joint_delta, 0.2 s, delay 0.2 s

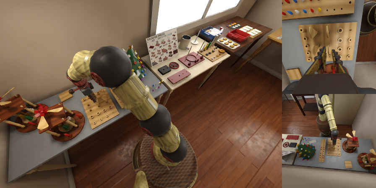R joints -34 34 -1 96 0 50 113, 559 354 886, 1 1 -100, -98 -18 -1, 20. Torso joints 112. Base. Camera 42 169 1590, 50 -21 -84, -38 -92 0

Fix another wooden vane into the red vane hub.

R499518516502500466501500 B500500500
